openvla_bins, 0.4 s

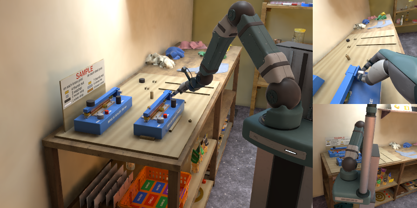R 89 -50 1746, -77 51 39, 34 -19 92, 4, tips 16 33 124, 16 59 126, 6 45 63. Base. Camera 701, 1 -93 -37

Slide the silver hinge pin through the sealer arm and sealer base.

128 128 128 128 128 128 22 126 118 130 127 138 130 128 128 128 128 128 128
